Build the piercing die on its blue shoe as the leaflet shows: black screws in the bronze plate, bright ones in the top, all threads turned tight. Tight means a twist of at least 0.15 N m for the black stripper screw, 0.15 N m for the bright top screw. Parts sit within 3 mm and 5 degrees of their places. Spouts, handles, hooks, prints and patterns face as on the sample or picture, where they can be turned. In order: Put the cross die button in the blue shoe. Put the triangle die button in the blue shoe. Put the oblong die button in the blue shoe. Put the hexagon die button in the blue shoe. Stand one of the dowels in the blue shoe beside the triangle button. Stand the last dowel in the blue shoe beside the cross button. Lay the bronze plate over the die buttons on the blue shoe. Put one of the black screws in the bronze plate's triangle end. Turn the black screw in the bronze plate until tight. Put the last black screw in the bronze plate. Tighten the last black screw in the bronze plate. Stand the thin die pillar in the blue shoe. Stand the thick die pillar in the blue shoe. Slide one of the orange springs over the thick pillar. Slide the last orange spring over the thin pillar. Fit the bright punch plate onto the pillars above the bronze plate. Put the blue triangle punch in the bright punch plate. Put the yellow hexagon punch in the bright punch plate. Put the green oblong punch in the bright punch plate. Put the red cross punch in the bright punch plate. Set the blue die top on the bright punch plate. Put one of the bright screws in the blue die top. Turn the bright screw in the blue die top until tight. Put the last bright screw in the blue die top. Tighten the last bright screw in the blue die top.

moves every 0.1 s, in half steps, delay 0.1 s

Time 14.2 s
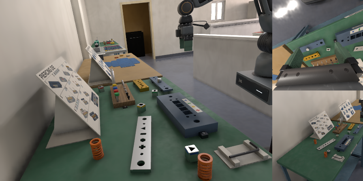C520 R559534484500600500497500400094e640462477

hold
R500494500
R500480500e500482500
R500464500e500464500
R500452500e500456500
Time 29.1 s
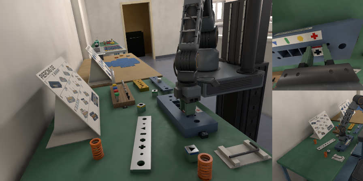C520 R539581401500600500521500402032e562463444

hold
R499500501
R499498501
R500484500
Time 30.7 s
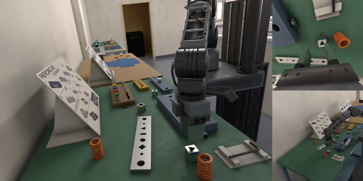C520 R528574352500600501517501401044e559487424

R497532489
R499516499
hold
R500500500500502500500
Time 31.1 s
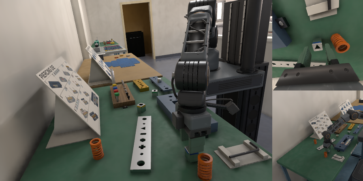C520 R528579349499600501517501401044e558495421

hold
hold
R500512500
R500522500
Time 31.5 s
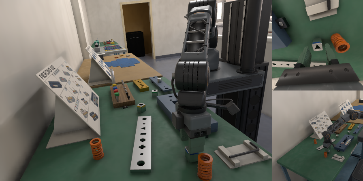C520 R528579349499600501516501401044e558495421

R501524501
R501520501
R500512500
hold
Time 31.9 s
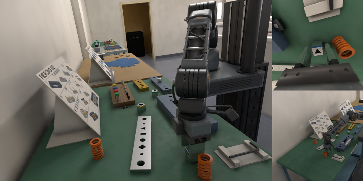C520 R528584350499600501516501401044e558498420

hold
R500500503499500499460
R499500501499500499460
R500500500499500501460
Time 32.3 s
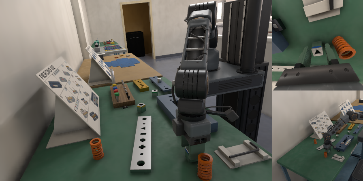C520 R528584350500600500516500401044e557498420

hold
R500498500500500500466
hold
R500498500
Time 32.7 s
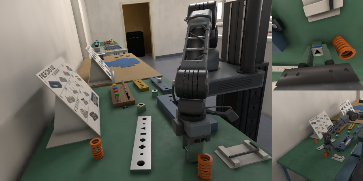C520 R528584350500600500516500401030e557498420

hold
hold
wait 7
R499482501
R500464506500498500500
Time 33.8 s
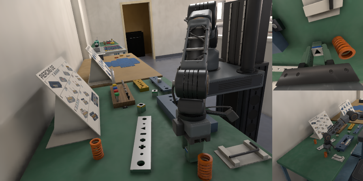C520 R528584349500600500516500401030e557498420

R503448525500494500500
R504444547500488500500
R505450562500468500500
R505464568500448500500
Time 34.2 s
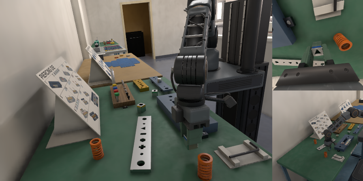C520 R528574356499600499523500403030e559483427

R504478561503438500500
R502486551503436500500
R504490544500434500500
R504490541500434500500
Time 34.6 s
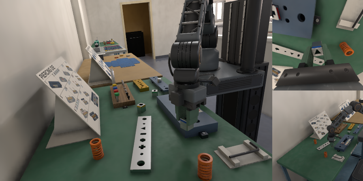C520 R529570368499600500560500420030e560475432

R502490540501436501500
R501490538500436500500
R502492540501434499500
R504492541500434500500
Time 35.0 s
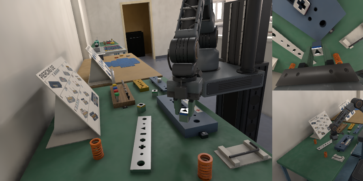C520 R530568376499600500590500457030e561468438

R504492541500434500500
R504492541501434501500
R502494540501434501500
R502494540500434500500
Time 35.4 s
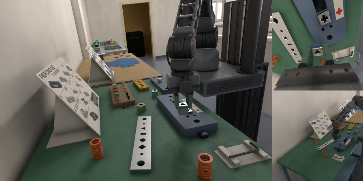C520 R530566386499600500599501512030e562462444

R502494540500434500500
R504494541501434499500
R504494541501434499500
R502494540500434500500
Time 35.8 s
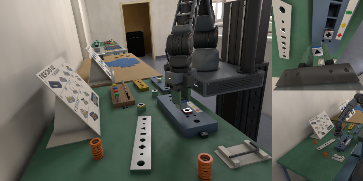C520 R531565395500600500582500558030e563458450

R502494540500434500500
R502496540501434501500
R502496540501434501500
R504496541500434500500
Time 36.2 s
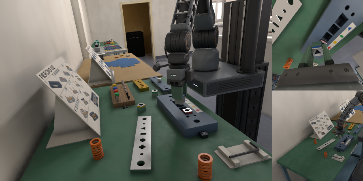C520 R532565402500600500550500587030e564456453

R504498547500434500500
R504498552500438500500
R506502567500442500500
R505510576500450500500
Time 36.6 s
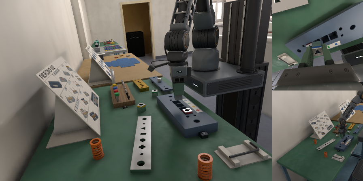C520 R532565412500600500504500600030e566453459

R504524567500470500500
R504536544500488500500
R503538523
R501528507
